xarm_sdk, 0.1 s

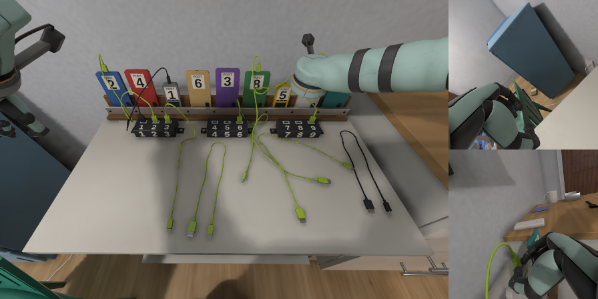R 759 -282 159, 87 0 -49, 0 -100 0, 2, tips 17 28 91, 15 48 91, 5 38 53. L 444 325 213, 0 -1 -100, 0 -100 1, 15, tips 14 -20 90, 14 -59 92, 5 -37 62. Base. Head 0 33. Camera 237 1 434, 64 0 -77, 0 -100 0
right.set_servo_cartesian([758.8, -282.4, 158.7, 179.7, -60.5, 0.1])
right.set_gripper_position(25)
right.move_thumb(16.9, 27.6, 90.8)
right.move_index(15.4, 47.6, 91.3)
right.move_middle(5.2, 37.6, 52.9)
left.set_servo_cartesian([443.6, 325.0, 213.2, 179.6, 0.2, -0.2])
left.set_gripper_position(156)
left.move_thumb(14.3, -20.3, 90.4)
left.move_index(14.1, -58.7, 91.7)
left.move_middle(5.3, -36.7, 62.1)
base.move(0.0, 0.0, 0.0)
head.move(-0.1, 33.0)

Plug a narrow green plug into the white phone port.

right.set_servo_cartesian([760.9, -282.1, 154.0, 179.5, -60.3, 0.2])
right.set_gripper_position(0)
right.move_thumb(15.3, 44.8, 80.8)
right.move_index(19.4, 31.6, 80.5)
right.move_middle(5.1, 37.6, 53.0)
left.set_servo_cartesian([444.5, 324.9, 212.9, 179.6, 0.3, -0.2])
left.move_thumb(14.6, -20.5, 90.4)
left.move_index(14.8, -59.2, 91.3)
left.move_middle(5.3, -36.8, 62.0)
base.move(0.1, 0.2, 0.0)
